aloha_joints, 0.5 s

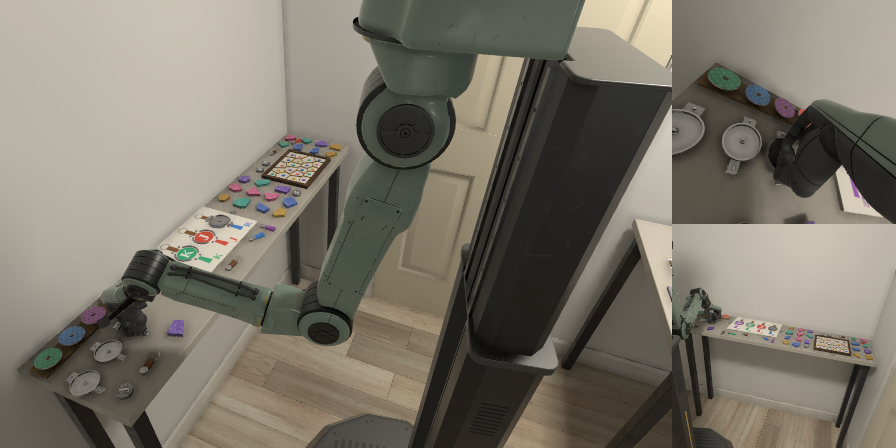R joints -4 8 98 -18 -73 30, 628 -9 3, 0 0 -100, 90 -44 0, 0, tips 22 45 129, 25 65 131, 8 53 77, -14 50 70. Torso joints 714. Base. Camera 79 523 787, 13 -79 -60, -98 -18 3
[-0.062, 0.134, 1.702, -0.313, -1.274, 0.521, 0.00, 0.022, 0.045, 0.129, 0.025, 0.065, 0.131, 0.008, 0.053, 0.077, -0.014, 0.050, 0.070, 0.714, 0.000, 0.000, 0.000]

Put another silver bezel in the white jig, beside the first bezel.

[0.026, 0.148, 1.803, -0.273, -1.362, 0.407, 0.00, 0.023, 0.051, 0.126, 0.026, 0.059, 0.128, 0.008, 0.053, 0.076, -0.014, 0.052, 0.068, 0.714, 0.000, 0.000, 0.000]
